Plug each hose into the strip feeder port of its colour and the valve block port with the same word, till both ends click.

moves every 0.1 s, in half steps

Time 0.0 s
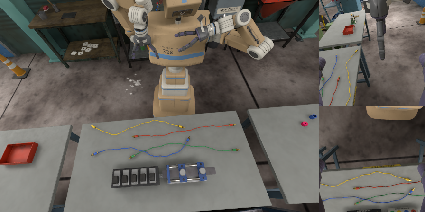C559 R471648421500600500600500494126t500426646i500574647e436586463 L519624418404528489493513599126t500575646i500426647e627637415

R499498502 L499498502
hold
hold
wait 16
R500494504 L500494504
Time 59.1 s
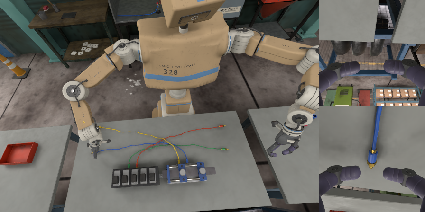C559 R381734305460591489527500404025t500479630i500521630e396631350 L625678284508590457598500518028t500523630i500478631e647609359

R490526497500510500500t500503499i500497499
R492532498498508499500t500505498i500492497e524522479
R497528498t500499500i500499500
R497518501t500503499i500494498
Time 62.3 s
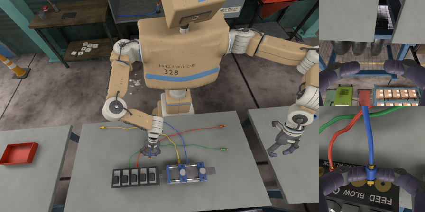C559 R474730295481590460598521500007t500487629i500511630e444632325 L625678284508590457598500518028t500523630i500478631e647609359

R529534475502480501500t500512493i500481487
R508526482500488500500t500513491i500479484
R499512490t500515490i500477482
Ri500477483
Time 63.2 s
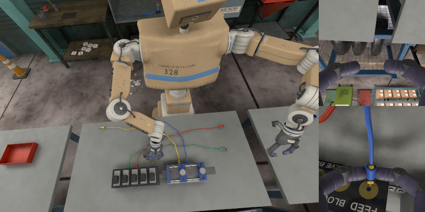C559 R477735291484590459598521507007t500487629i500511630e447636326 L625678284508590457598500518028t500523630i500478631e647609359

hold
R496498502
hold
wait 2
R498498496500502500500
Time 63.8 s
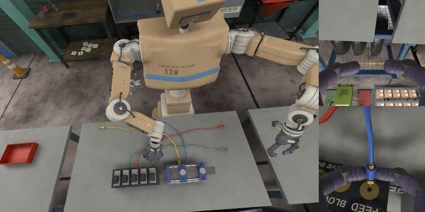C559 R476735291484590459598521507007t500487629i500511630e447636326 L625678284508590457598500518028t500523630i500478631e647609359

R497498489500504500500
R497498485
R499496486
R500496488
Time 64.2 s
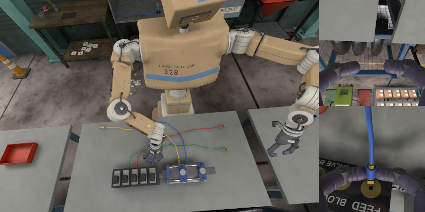C559 R476735288483590459598521506007t500487629i500511630e448636326 L625678284508590457598500518028t500523630i500478631e647609359

R500496488
R499496490504500500500
R499494490509500501500
R499494490509500501500
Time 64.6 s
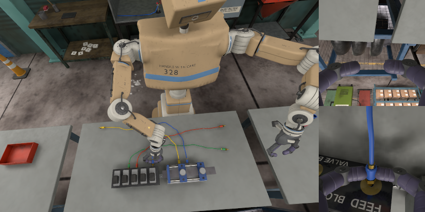C559 R476735286483591462598521506008t500487629i500511630e449635326 L625678284508590457598500518028t500523630i500478631e647609359

R499494490
R500496488t500508495i500486491
R499496486t500510494i500484489
R498496487t500512493i500481487
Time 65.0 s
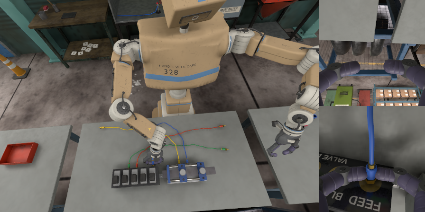C559 R477735284482592464597521507007t500487629i500511630e451635326 L625678284508590457598500518028t500523630i500478631e647609359

R497494485t500513492i500479485
R499494481t500515490i500477482
R498496480i500476481
R498494483
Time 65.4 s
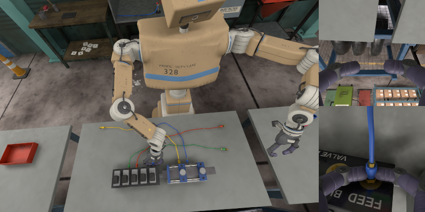C559 R477735282483592464597521507007t500487629i500511629e452636326 L625678284508590457598500518028t500523630i500478631e647609359

hold
hold
hold
R497494498
R498494503
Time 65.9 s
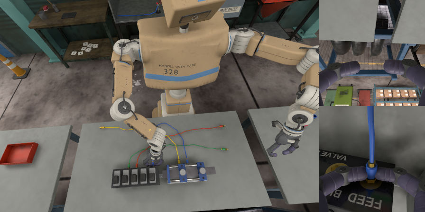C559 R477735282483592464597521507007t500487629i500511629e451636326 L625678284508590457598500518028t500523630i500478631e647609359

R497494505
R497496505
hold
R497496505
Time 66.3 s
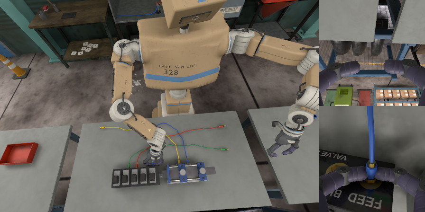C559 R477735282483592464597521507007t500487629i500511630e451636326 L625678284508590457598500518028t500523630i500478631e647609359

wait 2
Rt500508495i500486491
R498496503t500500499i500499500
R498494503t500498500i500502500
R497490505t500496500i500504500
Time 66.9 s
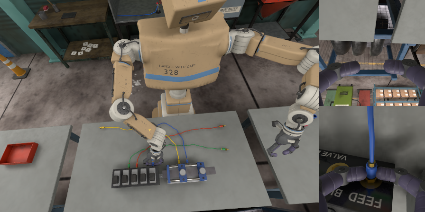C559 R477734282482592464597521507011t500485629i500513630e451635326 L625678284508590457598500518028t500523630i500478631e647609359

R497480510501502498500t500494501i500506500
R495468516500506500500t500498501i500502500
R482456531498516499500t500495500i500507500
R465448549497528498500t500496500e474472497
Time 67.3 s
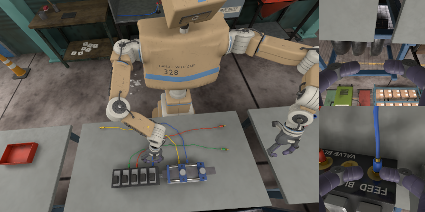C559 R474728287480591465598521499022t500480629i500519630e448632325 L625678284508590457598500518028t500523630i500478631e647609359

R441452565494542499500e467466497
R425464577494552499500e471460497
R412476583494558499500e480456498
R407484580493560500500e479464500
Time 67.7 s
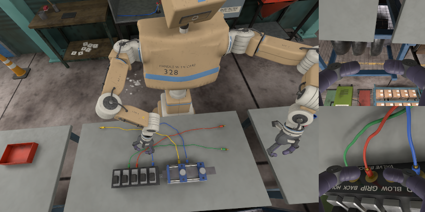C559 R459721302470590469592518464028t500477630i500522630e441624324 L625678284508590457598500518028t500523630i500478631e647609359

R402492580493560500500e473474503
R399496578494560499500e460488509
R400500576494560499500e446498513
R401504579492562498500e439506518
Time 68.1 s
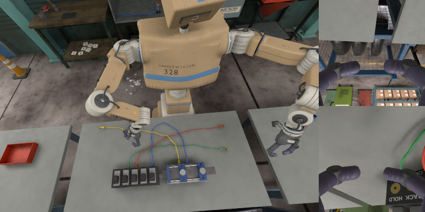C559 R439721317460589479569514429028t500477630i500522630e433621326 L625678284508590457598500518028t500523630i500478631e647609359

R402504577491562499500
R402506577491562499500
R403508575494562499500
R404510574494560499500
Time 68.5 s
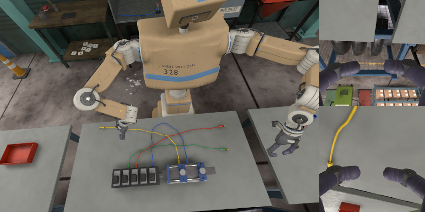C559 R419722332455589492533508406028t500477630i500522630e417622332 L625678284508590457598500518028t500523630i500478631e647609359

R404510574492560498500
R406510575491562499500
R419508564492554498500
R432506553494544499500
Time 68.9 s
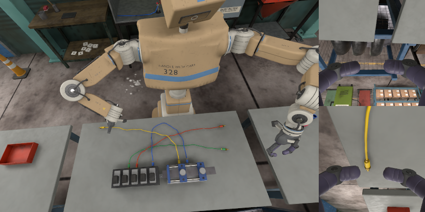C559 R401725346456590505493503400028t500477630i500522630e399623346 L625678284508590457598500518028t500523630i500478631e647609359

R450504538496532500500e453506556
R470502524497520501500e471510538
R486500513e486508520
hold
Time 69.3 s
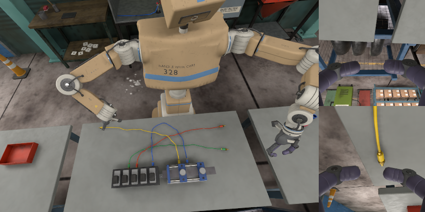C559 R395726351457590509481501402028t500477630i500522630e392624355 L625678284508590457598500518028t500523630i500478631e647610359

R502496501500500500500
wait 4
R502498501
hold
R502498501
hold
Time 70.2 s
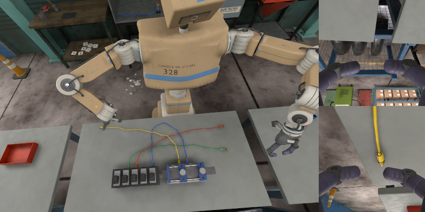C559 R396726350457590510481501402028t500477630i500522630e392624355 L625678284508590457598500518028t500523630i500478631e647609359

hold
R490506501499494502500t500502500i500498500
R478518499497488501500t500506498i500492497e489512519
R461532496498480499500t500503499i500497499e479522541
R450542494498474499500t500506498i500492497e473526554
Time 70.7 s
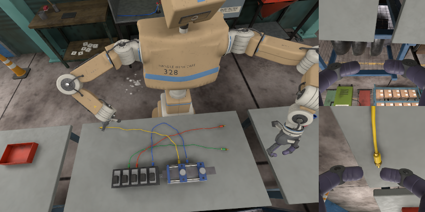C559 R392730349456590506488500401019t500482628i500517629e390627359 L625678284508590457598500518028t500523630i500478631e647609359

R449548496498472499500t500499501i500499501e477524551
R458546496497478501500t500503499i500494498e487526539
R476538498497486501500t500497502i500504503e496522519
R491528499t500503501i500498502e501518505
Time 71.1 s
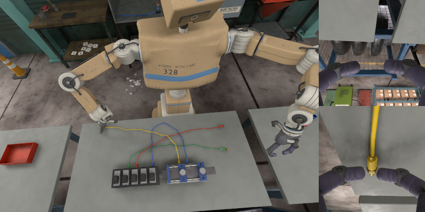C559 R383739348455589499503500400014t500483628i500514628e386632366 L625678284508590457598500518028t500523630i500478631e647609359

R499518502t500504501i500498502e502512501
R501510503t500505501i500496501
Rt500504500i500495500
Rt500502499i500495498
